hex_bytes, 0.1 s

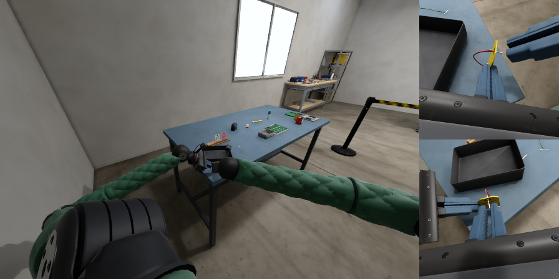R 57 472 575, -7 59 80, 100 0 9, 8. L 28 505 607, 80 56 20, 10 20 -98, 1. Camera 551, 0 48 88, 100 0 0

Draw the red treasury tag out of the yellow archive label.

8387F87F785874888DEB1800800800800800800FF3
